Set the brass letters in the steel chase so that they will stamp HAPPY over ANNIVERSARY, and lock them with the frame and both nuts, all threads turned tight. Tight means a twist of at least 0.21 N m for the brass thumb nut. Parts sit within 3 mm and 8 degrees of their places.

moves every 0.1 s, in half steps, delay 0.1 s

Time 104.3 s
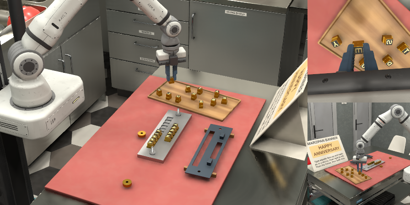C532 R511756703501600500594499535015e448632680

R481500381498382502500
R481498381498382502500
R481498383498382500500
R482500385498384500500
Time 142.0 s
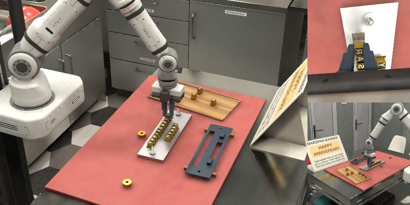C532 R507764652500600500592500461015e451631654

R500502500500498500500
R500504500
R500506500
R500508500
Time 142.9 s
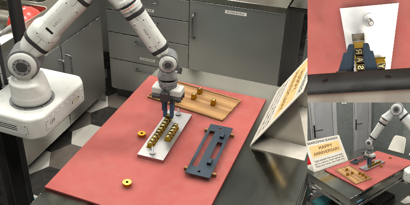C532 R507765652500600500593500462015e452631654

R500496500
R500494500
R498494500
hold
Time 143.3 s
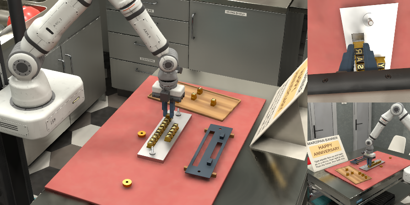C532 R508764652500600500593500462015e451631654

hold
R498500496
R498502494500502500500
R498504496
hold
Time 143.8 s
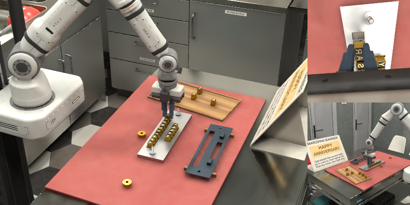C532 R507764652500600500592500462015e451631653

R500504500
R500506500
R500508500
R498508500
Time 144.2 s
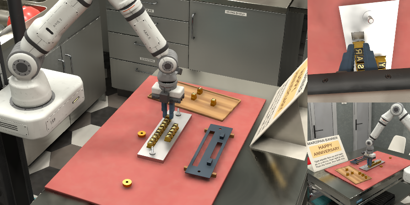C532 R507765652500600500592500461015e452631653

R498504500
hold
hold
R500502500500500500510
R500502500500500500508
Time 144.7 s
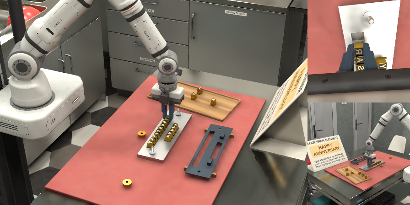C532 R507766652500600500592500461015e452632653

hold
hold
R500494500
R500488500
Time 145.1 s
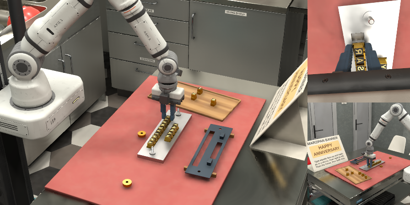C532 R507766652500600500592500461023e453632653

R498478502500498500500
R498472504500492500500
R497470518500476500500
R494478536500450500500
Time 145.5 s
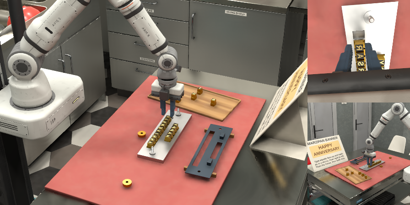C532 R507762652500600500594500465023e450630653

R491488556500424500500
R490496568500404500500
R488500575500394500500
R488500577500390502500
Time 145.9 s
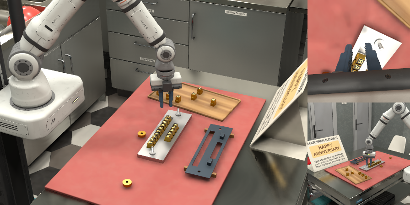C532 R505760664500600500597500523023e447627659

R488500577500390502500
R490500578500390500500
R488500577500390500500
R488500577500390500500
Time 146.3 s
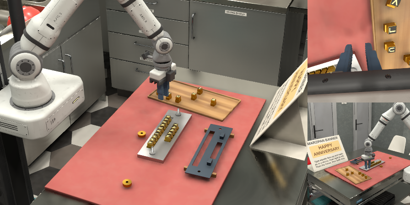C532 R503760680500600500552500586023e446627667

R488500577500390500500
R488500575500392502500
R488504567500404502500
R493508554500424500500
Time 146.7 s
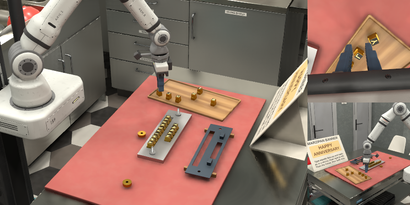C532 R500760696500600500476500597023e445628676

R496512534500450500500
R497512516500474500500
R498510506
hold
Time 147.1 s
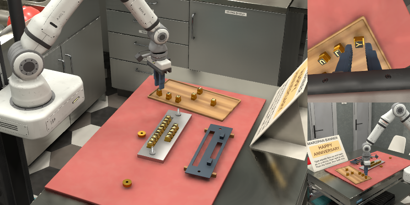C532 R499762703500600499447500585023e446630681

R500500500
hold
hold
R500506500
R500514500
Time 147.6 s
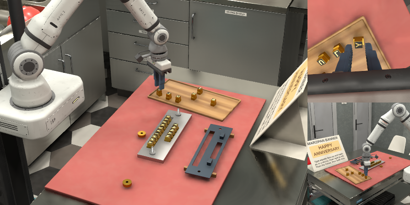C532 R499763703500600500447500585023e446630681

R500522500
R500524500
R500518500
R500510500
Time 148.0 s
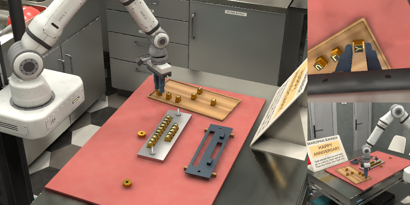C532 R499767703500600500447500585023e448633682

hold
hold
R500500500500502500489
hold
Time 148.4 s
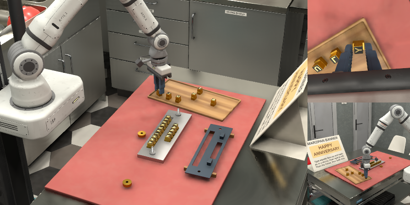C532 R499768703500600500447500585023e449633682

hold
hold
R500500500500500500494
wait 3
R500488500
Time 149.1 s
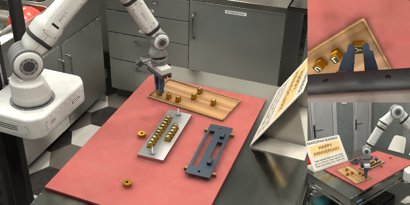C532 R499768703500600500448500585015e449633682

R500474500
R498460498
R500452494500498500500
R505456474500490500500
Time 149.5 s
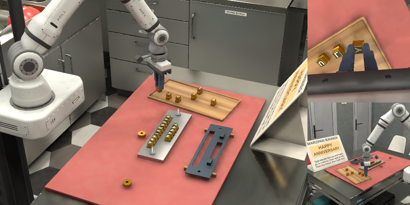C532 R499761702500600500447500585015e445629680

R511466449500480500500
R517482411500466500500
R525494383500454500500
R527498367500448500500
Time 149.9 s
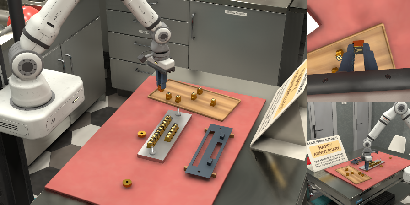C532 R502756689500600500433500574015e443626674

R528500365498448502500
R525504377498452500500
R522510397498460500500
R514520435498474500500
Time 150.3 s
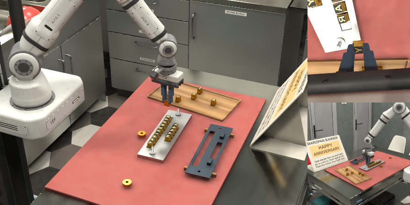C532 R508757663500600501411499546015e447627660

R506528468498486500500
R502528492
R500522498
R500512500
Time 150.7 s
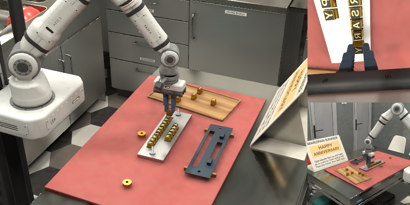C532 R509763656500600500407500537015e451631656

R500504500
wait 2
R500502500
R500506500
R500510500
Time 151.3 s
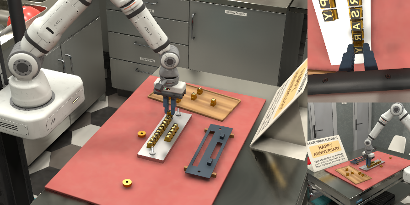C532 R509763656500600500407500538015e451631656

R500512500
R500514502
R500512502
R500506500
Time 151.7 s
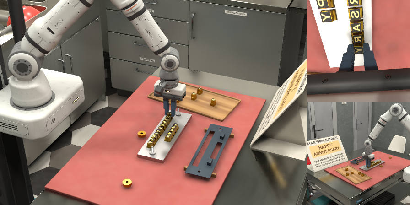C532 R509766656500600500407500538015e453632656

hold
hold
R500502500500500500510
R500502500500500500508
hold
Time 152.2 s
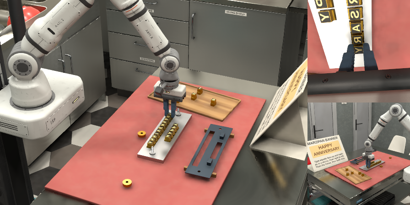C532 R509767656500600500407500537015e453633656

hold
R500494500
R500486500
R502478496
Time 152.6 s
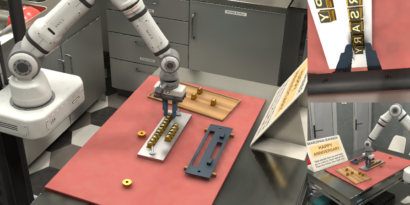C532 R509767656500600500407500538023e453633656

R504470492
R515470475500500500540
R533478450500500500540
R551488421500500500540
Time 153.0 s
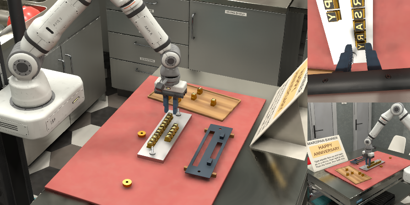C532 R511761653500600500407500537023e451631653

R566494402500500500540
R572498394500500500540
R574500392498500500540
R572500392498500500540
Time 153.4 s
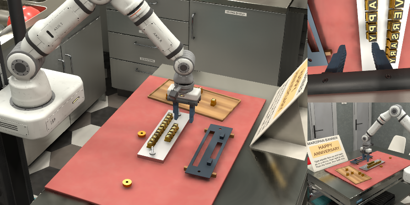C532 R523759635500600501407500537051e456636645

R572500392498500500540
R564506401500500500535
R553512421
R533514450
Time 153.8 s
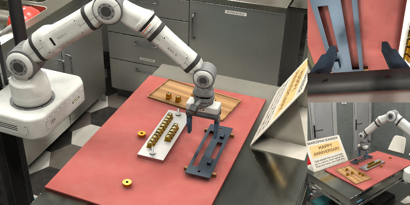C532 R538760613499600500407499537087e463649633

R517512477498500498500
R504508492
hold
R500502500
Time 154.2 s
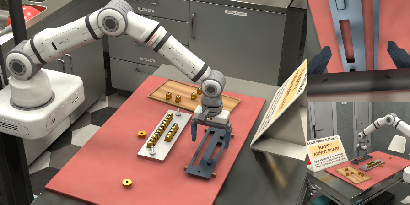C532 R542763606500600500407500537104e466655629

hold
hold
R500508502
R500518500500500500494
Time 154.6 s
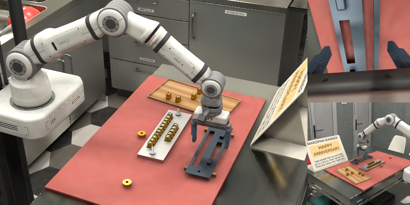C532 R543763606500600500407500537104e466655629

R500528500
R500532500500500500490
R500524500
R500512500
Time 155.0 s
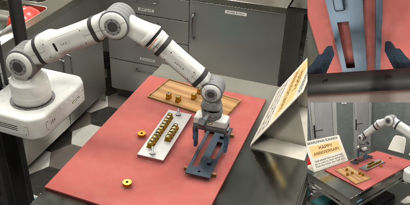C532 R543768606500600500407500537094e468658629

R500504500
hold
hold
R500500500500500500478
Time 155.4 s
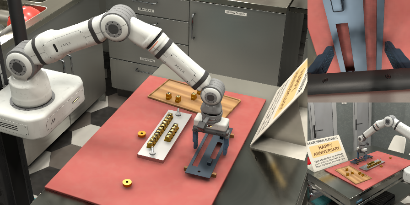C532 R543770606500600500407500537094e468659629

hold
hold
hold
hold
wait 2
